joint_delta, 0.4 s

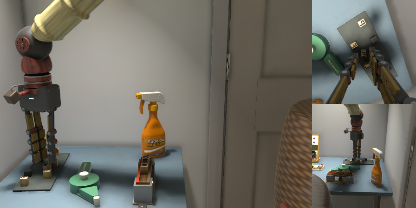R joints 29 40 47 39 0 54 97, 670 -349 56, -1 1 -100, 81 -58 -1, 27. Torso joints 127. Base. Camera 542 492 381, -18 -95 -24, -98 19 -1

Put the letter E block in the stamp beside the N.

R500516501496500487500501
